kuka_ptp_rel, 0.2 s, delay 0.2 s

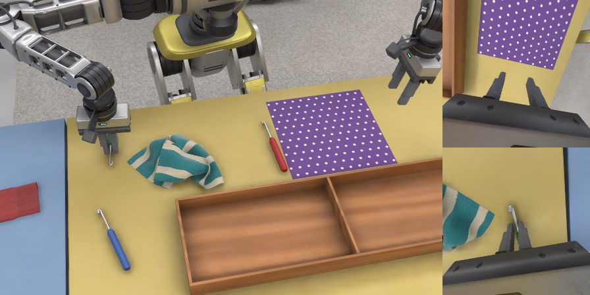R joints 101 93 -102 128 -91 89 51, 301 -368 16, 0 0 -100, -26 -97 0, 10. L joints 123 58 -120 97 -64 84 -67, 442 287 106, -3 -17 -98, -99 17 0, 44. Torso joints 278. Base. Camera 1155 -414 973, -61 23 -76, 35 94 0

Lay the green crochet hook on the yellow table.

R: PTP_REL {A1 0.08, A2 1.40, A3 1.07, A4 1.84, A5 2.11, A6 2.68, A7 0.26}
R: GRIP(39.7)
